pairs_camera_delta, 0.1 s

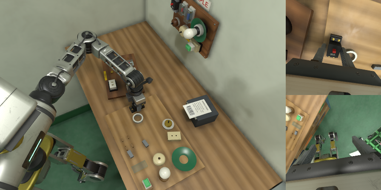R -146 354 489, 1 57 82, -22 80 -55, 110. L -32 51 1057, 1 57 82, 46 73 -51, 45. Base. Camera 933, -1 -57 -82

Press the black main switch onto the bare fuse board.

L: position x=+0 y=+2 z=+2 rotation rx=+0.0 ry=+0.1 rz=+0.0 | base forward=+0 left=+0 turn_left=+0.0
